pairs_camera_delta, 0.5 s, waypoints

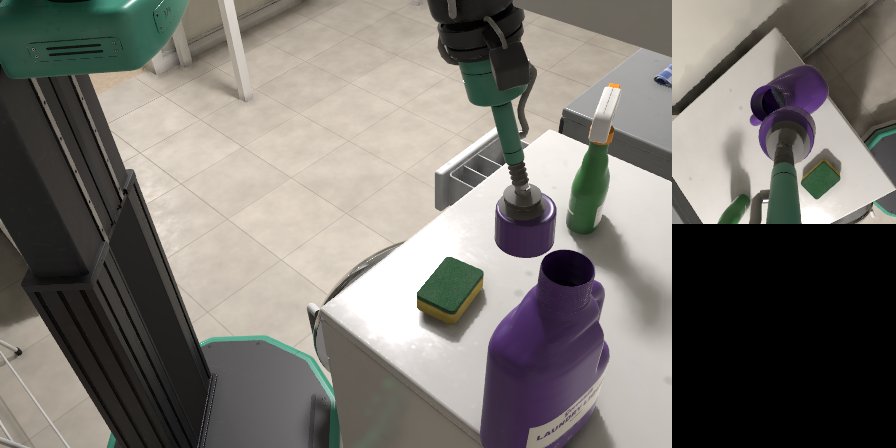R 185 -12 662, 34 80 50, -93 35 8, 0. Camera 1648, -9 -73 -68

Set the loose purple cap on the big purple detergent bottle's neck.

position x=+34 y=+20 z=-9 rotation rx=-0.1 ry=+0.1 rz=-0.5
